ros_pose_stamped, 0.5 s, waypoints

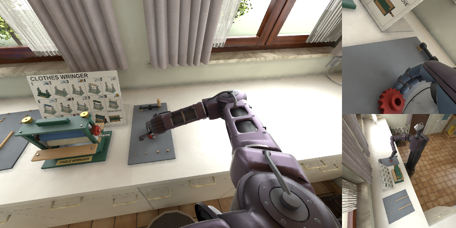R 502 -126 22, 0 0 -100, 100 1 0, 44, tips 13 11 104, 20 67 106, 5 68 106, -8 34 55, -18 32 50. Base. Head -28 46. Camera 123 -40 564, 61 -32 -72, -47 -88 0
pose: {position: {x: 0.5018, y: -0.1261, z: 0.0218}, orientation: {x: -0.704, y: -0.710, z: 0.000, w: 0.001}}
gripper: {position: 0.0443}
thumb: {thumb_x: 0.0127, thumb_y: 0.0106, thumb_z: 0.1045}
index: {index_x: 0.0198, index_y: 0.0674, index_z: 0.1056}
middle: {middle_x: 0.0049, middle_y: 0.0676, middle_z: 0.1055}
ring: {ring_x: -0.0084, ring_y: 0.0338, ring_z: 0.0553}
little: {little_x: -0.0176, little_y: 0.0324, little_z: 0.0498}
base: {forward: 0.0000, left: 0.0000, turn_left: 0.000}
head: {pan: -0.487, tilt: 0.803}

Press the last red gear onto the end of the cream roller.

pose: {position: {x: 0.5015, y: -0.1265, z: 0.0199}, orientation: {x: -0.704, y: -0.710, z: -0.001, w: 0.001}}
gripper: {position: 0.0190}
thumb: {thumb_x: 0.0135, thumb_y: 0.0299, thumb_z: 0.1017}
index: {index_x: 0.0190, index_y: 0.0574, index_z: 0.1044}
middle: {middle_x: 0.0049, middle_y: 0.0575, middle_z: 0.1033}
ring: {ring_x: -0.0084, ring_y: 0.0338, ring_z: 0.0533}
little: {little_x: -0.0176, little_y: 0.0329, little_z: 0.0483}
base: {forward: -0.0001, left: 0.0000, turn_left: 0.000}
